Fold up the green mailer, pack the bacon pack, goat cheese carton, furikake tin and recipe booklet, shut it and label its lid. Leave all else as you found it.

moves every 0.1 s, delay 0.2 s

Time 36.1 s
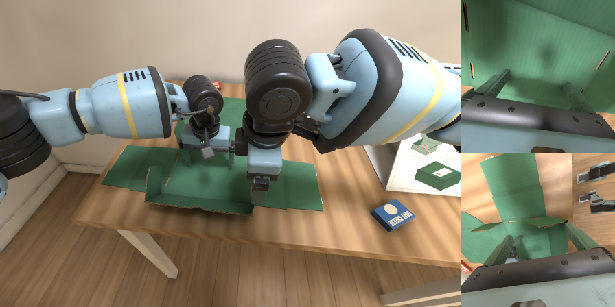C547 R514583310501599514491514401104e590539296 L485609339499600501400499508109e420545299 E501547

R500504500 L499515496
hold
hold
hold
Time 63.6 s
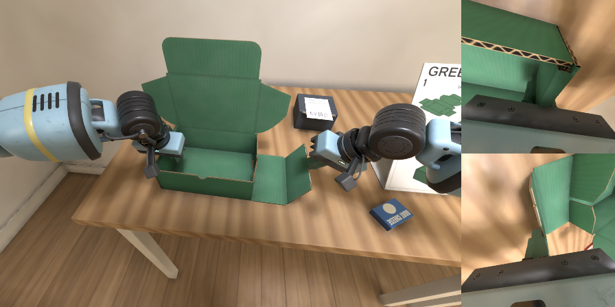C547 R547601331459584536413452514000e631555267 L459608343504595532401499514009e392545288 E501547

R491479503502501501531
R488475502500500499500
R483479502499500498512
R477482503499500496500
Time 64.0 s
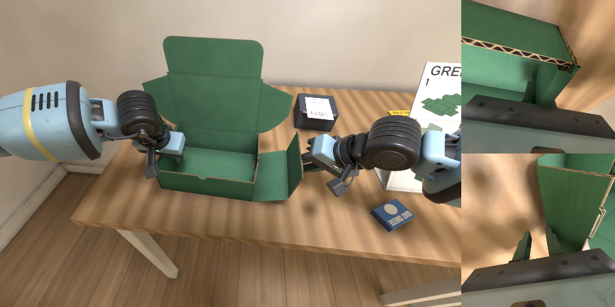C547 R543600332457580542416447514033e631557265 L460608343504595532401499515009e391545287 E501547

R473485504499500494500e477491528
R470489505499499493500e472490531
R468493505498499493506
R467498505498500495500
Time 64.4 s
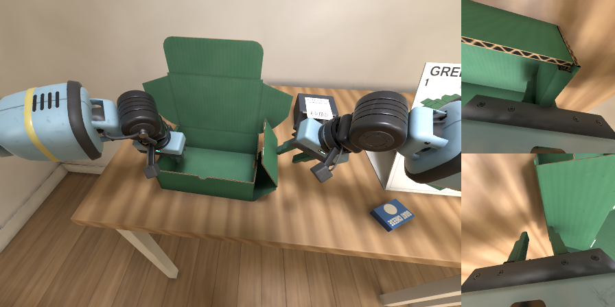C547 R533592334461582542414452514040e625555274 L460608343504595532401499515009e392545288 E501547

R467501506499500496510
R468503506
R466503505499499498500
R478507503498500493500e472493517
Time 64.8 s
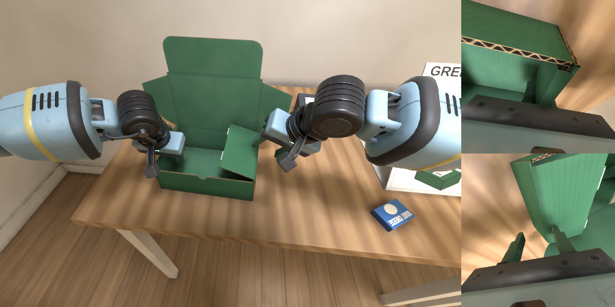C547 R522589336466584541411457515055e612552285 L460608343504595532401499515009e392545287 E501547

R493509501497500487492
R502511501497500484500
R503513500497500483490
R503515500497500483500
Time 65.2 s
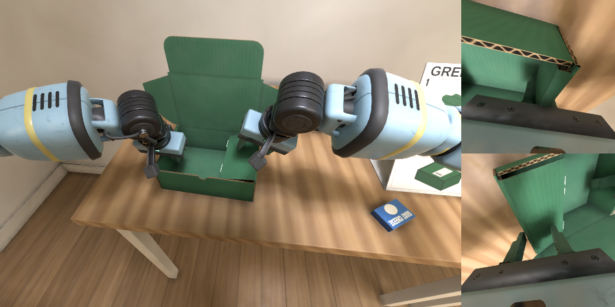C547 R513592337477589539406469515049e600550292 L460608343504595531401499515009e392545288 E501547

R502516500497500485500
R503520500498500489500
R503522500499500493495
R503524500499500495500
